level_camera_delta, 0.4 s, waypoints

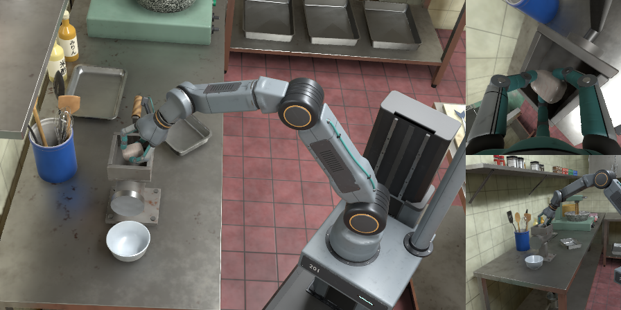R -179 1304 1203, -59 81 0, 81 59 -4, 34, tips 0 -20 145, 22 13 146, -26 14 146. Camera 1569, 6 73 68, 100 -9 0

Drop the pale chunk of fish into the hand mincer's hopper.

R502500500500500500485t499507497i487494494m515494494
